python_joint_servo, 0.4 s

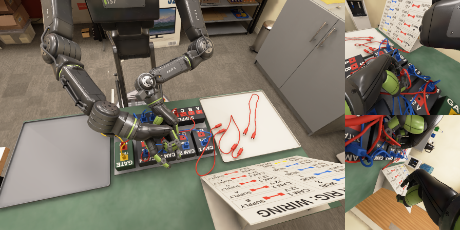R joints 64 2 -54 40 98 -44 -145, 699 78 166, 83 39 -40, -50 84 -20, 13, tips 15 27 124, 15 67 125, 6 43 74, -10 41 66, -22 39 59. L joints 47 16 -72 86 -4 -90 145, 586 75 64, 59 -26 -76, -39 -92 1, 2, tips 18 -34 106, 18 -57 108, 6 -45 63, -10 -43 56, -21 -42 51. Torso joints 429. Base. Camera 848 23 625, -54 16 -82, 21 98 5
right.servo_j([1.109, 0.032, -0.934, 0.698, 1.710, -0.765, -2.527])
right.gripper.move(0.013)
right.move_thumb(0.015, 0.027, 0.124)
right.move_index(0.015, 0.067, 0.125)
right.move_middle(0.006, 0.043, 0.074)
right.move_ring(-0.010, 0.041, 0.066)
right.move_little(-0.022, 0.039, 0.059)
left.servo_j([0.816, 0.275, -1.254, 1.496, -0.063, -1.564, 2.525])
left.gripper.move(0.002)
left.move_thumb(0.018, -0.034, 0.106)
left.move_index(0.018, -0.057, 0.108)
left.move_middle(0.006, -0.045, 0.063)
left.move_ring(-0.010, -0.043, 0.056)
left.move_little(-0.021, -0.042, 0.051)
torso.move(0.429)
base.move(0.000, 0.000, 0.000)

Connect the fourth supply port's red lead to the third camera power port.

right.move_middle(0.006, 0.043, 0.075)
right.move_little(-0.021, 0.039, 0.059)
left.servo_j([0.819, 0.275, -1.260, 1.490, -0.060, -1.560, 2.530])
left.gripper.move(0.000)
left.move_thumb(0.018, -0.040, 0.104)
left.move_index(0.019, -0.051, 0.105)
left.move_little(-0.021, -0.041, 0.052)
